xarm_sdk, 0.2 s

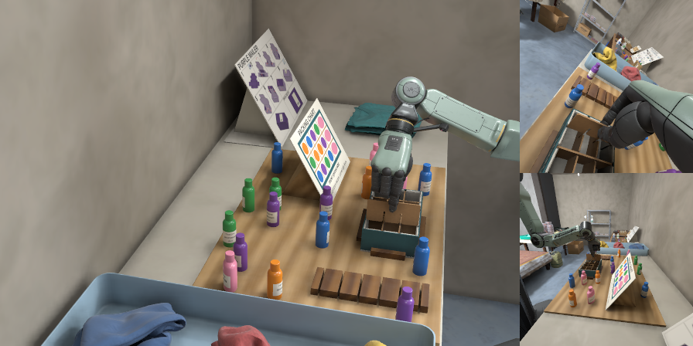R 503 -183 126, 6 7 -100, 74 67 9, 0, tips 19 46 149, 22 63 150, 8 54 75, -14 52 68. Base. Camera 1314 937 908, -35 -82 -46, -92 39 0
arm.set_servo_cartesian([503.5, -183.2, 126.4, 174.6, -0.8, 132.1])
arm.set_gripper_position(0)
arm.move_thumb(19.2, 46.3, 148.5)
arm.move_index(22.3, 62.7, 150.2)
arm.move_middle(8.1, 54.0, 75.4)
arm.move_ring(-14.2, 51.5, 67.5)
base.move(0.0, 0.0, 0.0)

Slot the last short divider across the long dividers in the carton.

arm.set_servo_cartesian([503.5, -183.3, 122.4, 174.6, -0.7, 132.1])
arm.move_thumb(21.1, 58.1, 144.9)
arm.move_index(24.1, 50.5, 145.7)
arm.move_middle(8.2, 54.0, 75.3)
arm.move_ring(-14.3, 51.6, 67.5)
